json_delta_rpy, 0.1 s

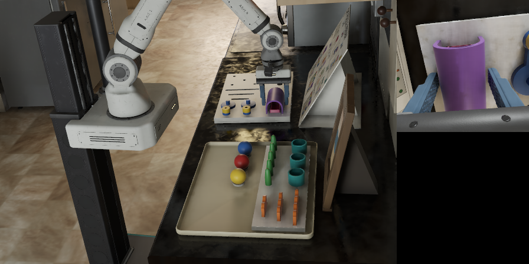R 536 107 46, 0 -1 -100, -100 -10 0, 64. Base. Camera 871 -1664 939, -29 83 -48, 96 27 -11

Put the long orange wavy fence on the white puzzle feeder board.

{"arm": {"position": {"x": 0.4, "y": -1.4, "z": 18.3}}}
